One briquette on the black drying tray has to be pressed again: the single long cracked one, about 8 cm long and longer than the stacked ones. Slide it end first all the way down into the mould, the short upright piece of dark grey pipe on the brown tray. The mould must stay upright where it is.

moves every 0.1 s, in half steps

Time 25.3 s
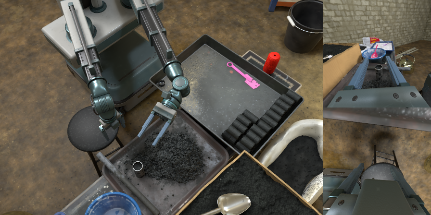C560 R438791385500600500427500431080e429728407 L479737350448514416415499552051e502728426

hold
hold
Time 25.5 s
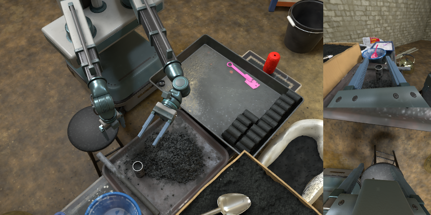C560 R438791385500600500427500431080e429728408 L479737350448514416415499552051e502728426

hold
hold
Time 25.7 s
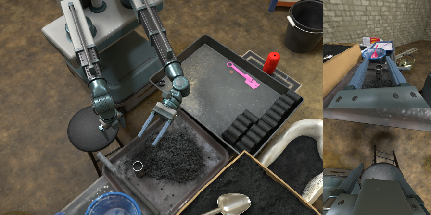C560 R438791385500600500427500431080e429728408 L479737350448514416415499552051e502728426

hold
hold
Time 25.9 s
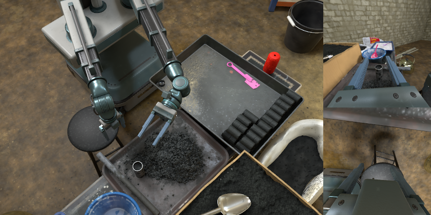C560 R438791385500600500427500431080e429728408 L479737350448514416415499552051e502728426

done
